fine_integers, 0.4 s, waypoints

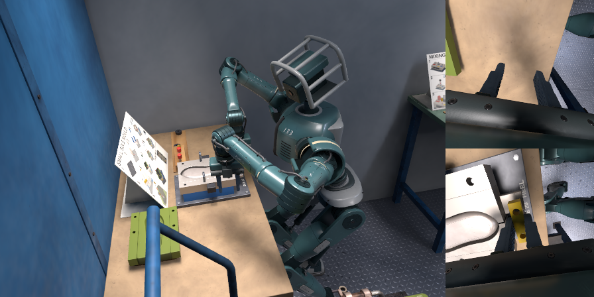R 313 -29 912, 0 0 -100, -100 -7 0, 17. L 370 240 1000, -1 1 -100, -100 6 1, 50. Base. Camera 405 1221 1818, -2 -83 -55, -99 8 -8
31256,-2879,91226,-22966,21425,-11,1705,36955,23994,100042,21555,-22820,-214,4985,0,0,0

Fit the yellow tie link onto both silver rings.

31265,-2713,90256,-22971,21424,-18,12,36957,23999,100043,21555,-22819,-214,4985,2,1,3
